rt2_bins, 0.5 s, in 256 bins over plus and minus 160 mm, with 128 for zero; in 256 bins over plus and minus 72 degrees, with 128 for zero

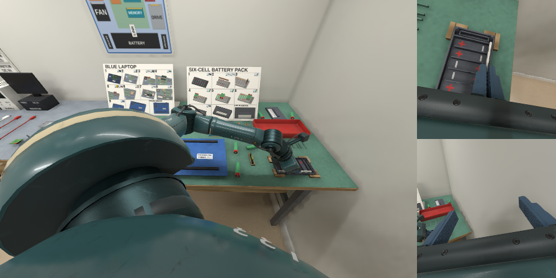R 431 -263 435, 93 35 -11, 37 -89 28, 110. L 553 120 33, 54 -42 -73, -62 -79 0, 3. Base. Head 53 42. Camera 79 67 490, 45 59 -67, 80 -60 0

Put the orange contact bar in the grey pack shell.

0 128 128 128 128 128 128 0 128 128 129 128 128 128 217 128 128 128 128 128
